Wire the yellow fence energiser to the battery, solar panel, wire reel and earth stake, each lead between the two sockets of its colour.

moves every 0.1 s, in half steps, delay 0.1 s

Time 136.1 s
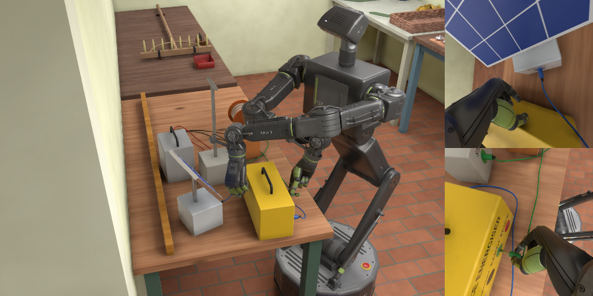C532 R557752575462568438490564576001t517535624i516558626m507545563r490543556l478542551e527699635 L510737563539588526546457578016t516475625i515432625m506456575r490460566l479461560e579669558

hold
hold
hold
R493498501 L508498502
R485498499 L512498503
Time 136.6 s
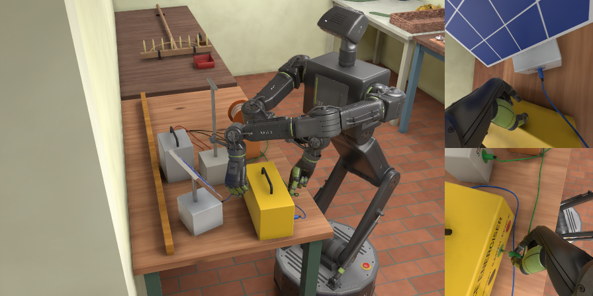C532 R557752575462568437490564576001t517535624i516558626m507545563r490543556l478542551e527699635 L510737563539588526546457578016t516475625i515432625m506456575r490460566l479461560e579669558

R481498498 L512498503
R481498498 L510498502
R479498499t503511496i501488495 L508498502t498502499
R479498499t504513495i502486494 L509498504
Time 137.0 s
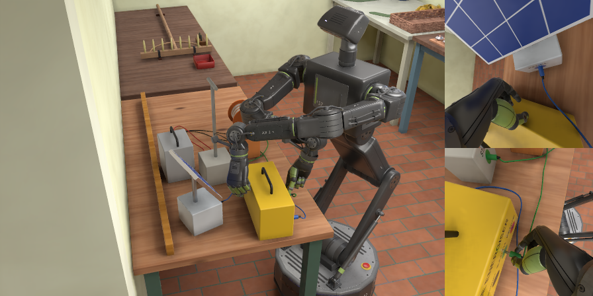C532 R553752575463568437490564576001t516535624i516558625m507545563r490543556l478542551e526698636 L512737563539589526546457578014t518473625i515432625m506456575r490460566l479461560e580669556

R478498496t504515495i502484494 L509500504t495504500
R480500495t503510497i502490496 L508500502t494506501
R486502496t501501500i500498499m500499502r500499502l501499501 L508500502t493508501
Ri500499500m499499504r500499503l501499503 L508502502500502500500
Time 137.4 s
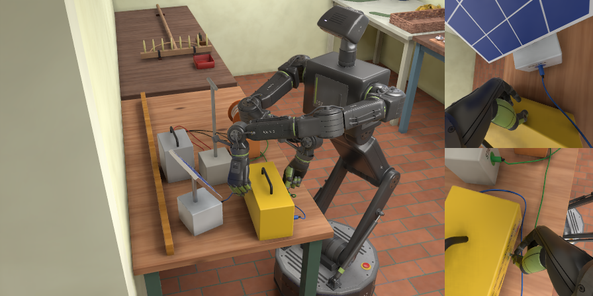C532 R550751575463568437490564576000t517540623i517553624m507545563r490543556l478542551e524697638 L513737563539589526545458578010t519470623i515432625m506456575r490460566l479461560e581668555

Rm499499504r500499504l501498503 Lt492511502
Rt498502499i500499500m500500503r500499503l500499503 Lt492510501
R500500500t499504499i501497499m500500502 Lt491510501
Rt500506498i501496498m500500501 Lt491510501
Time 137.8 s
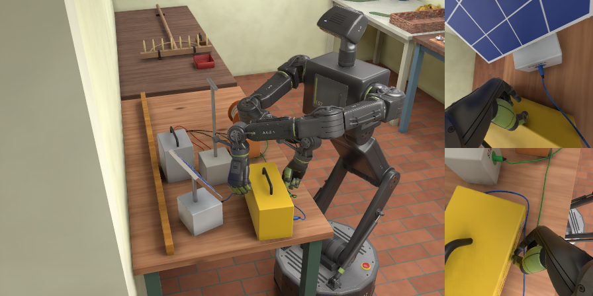C532 R549752574463568437490564576000t516539623i517553624m506544567r490542560l479540554e524697638 L513737563539589526546458578013t518473624i515432625m506456575r490460566l479461560e581668555

Rt500507498i501495498 L502498501t491510501
R496498503t500507498i501494498m500500499r500500499l501500499 L494498499t490511501
Rt499504499i500497499m500499500r499500500l501500500 L489498499
Rt499495501i499507501m500500502r500500502l500500502 L491498500
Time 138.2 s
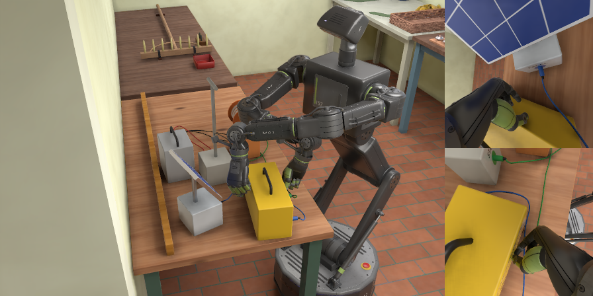C532 R549752574463568437490564576000t516540623i517552623m506544568r490541560l478540555e523697638 L512737563539589525546458578017t515476625i515432625m506456575r490460566l479461560e580669556

R501498503t499487502i499515502m500500505 L497498501
Rt499485502i498517502m500500505 L499498502t496504500
R504492506t499485501i499515501r500500502l500500502 Lt497503500
R507482514t500493500i499508500m500500502r500500502 Lt499501500
